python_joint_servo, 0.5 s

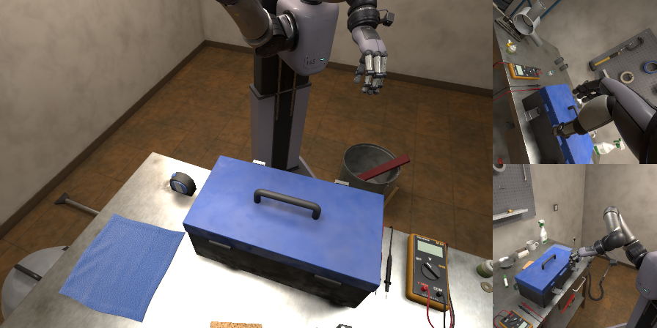R joints 152 39 63 124 -96 -85 89, 444 -90 331, 24 -19 -95, 93 -23 28, 66, tips 12 1 105, 18 79 106, 3 80 105, -10 80 102. Torso joints 774. Camera 858 -530 693, -62 22 -75, 37 93 -3
arm.servo_j([2.659, 0.673, 1.101, 2.171, -1.676, -1.488, 1.555])
arm.gripper.move(0.066)
arm.move_thumb(0.012, 0.001, 0.105)
arm.move_index(0.018, 0.079, 0.106)
arm.move_middle(0.003, 0.080, 0.105)
arm.move_ring(-0.010, 0.080, 0.102)
torso.move(0.774)

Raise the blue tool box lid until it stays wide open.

arm.servo_j([2.554, 0.773, 0.693, 2.322, -2.328, -1.662, 1.920])
arm.gripper.move(0.068)
arm.move_thumb(0.013, -0.001, 0.105)
arm.move_index(0.018, 0.080, 0.106)
